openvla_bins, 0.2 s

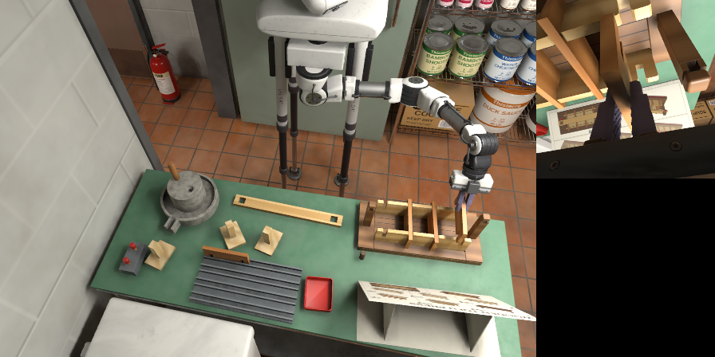R 625 93 1292, -3 86 50, 98 13 -17, 11. Base. Camera 1321, -6 -57 -82

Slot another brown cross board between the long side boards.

138 126 129 128 124 123 1 128 128 128
